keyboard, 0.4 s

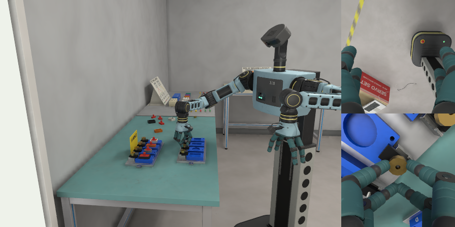R 56 562 1460, -1 100 0, -84 -1 -54, 19, tips 19 -17 130, 19 18 131, -19 4 126, -19 -6 127. L 434 422 955, 0 100 0, -37 0 93, 112, tips 19 66 131, 19 -66 131, -19 -66 131, -19 66 131. Base. Camera 621, -1 25 97, 100 3 0

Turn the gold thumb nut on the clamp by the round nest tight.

R> d7 w2 e24 x16 thumb -1 0 1 index 0 1 2 middle 0 1 1 ring 0 -1 1
